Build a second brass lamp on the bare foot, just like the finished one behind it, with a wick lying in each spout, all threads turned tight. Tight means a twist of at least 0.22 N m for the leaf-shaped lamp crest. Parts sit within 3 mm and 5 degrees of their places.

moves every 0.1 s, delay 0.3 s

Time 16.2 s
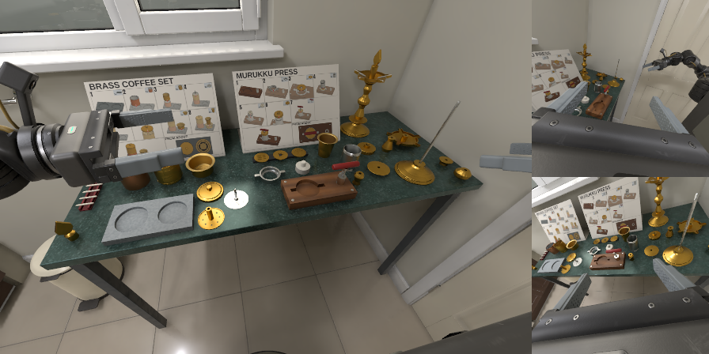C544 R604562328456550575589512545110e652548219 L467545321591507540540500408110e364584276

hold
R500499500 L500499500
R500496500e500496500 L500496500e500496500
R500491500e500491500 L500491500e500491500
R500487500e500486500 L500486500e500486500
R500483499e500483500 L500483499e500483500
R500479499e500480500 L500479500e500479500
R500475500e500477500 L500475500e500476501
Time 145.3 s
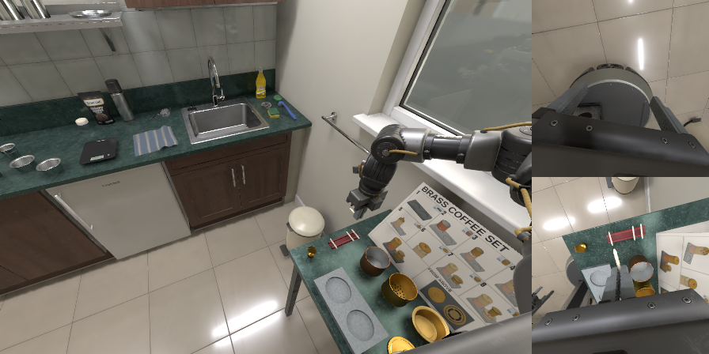C544 R578653360502600497592500539004e618560325 L425780205500599511500489599110e427647198

B500500498
B498500493
B496500486
B494500478
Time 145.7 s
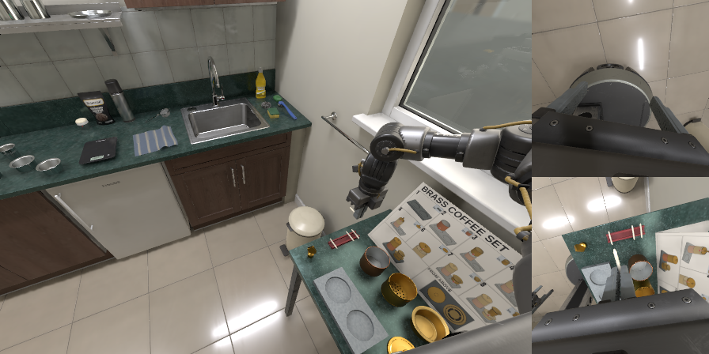C544 R578653360502600497592500539004e618560325 L425780205500599511500489599110e427647198

R502499498500501500500 B492500470
B490500462
L500500500 B488500455
B486501449
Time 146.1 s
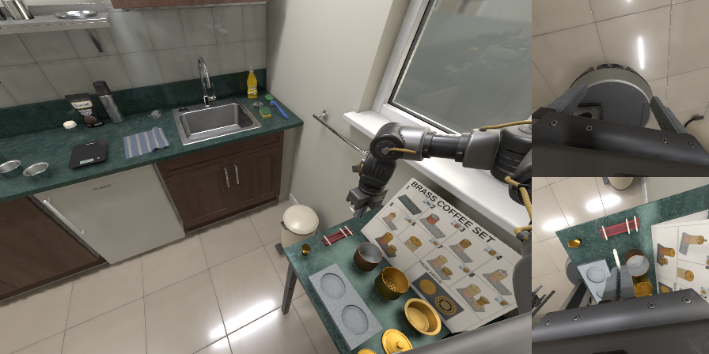C544 R578653360502600497592500539004e617560327 L426780205500599511500489599110e427647197

L500500501 B484501443
R501500499 B483501437
B482501432
B480501427
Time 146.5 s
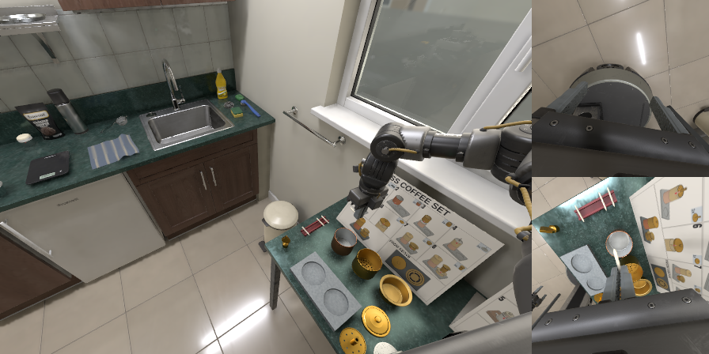C544 R579653360502600497592500538004e616560328 L425780205500599511500489599110e427647197

R500499499 B479501423
R500499498 B479502420
B478502415
B477502415
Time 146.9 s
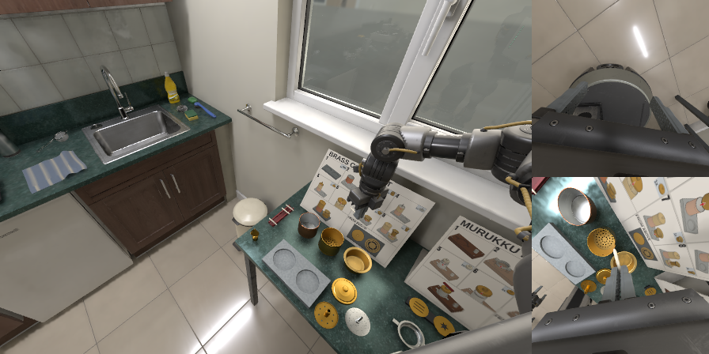C544 R579653360502600497592500538004e615560329 L425780205500599511500489599110e427647197

L500500500 B477502415
B477502414
B477502413
B477502415
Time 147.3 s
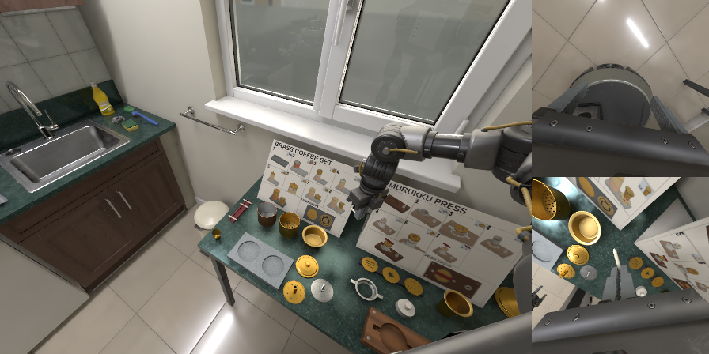C544 R579653360502600497592500538004e615560329 L425780205500599511500489599110e427647197

B477502417
B478502418
B479502421
B480502426
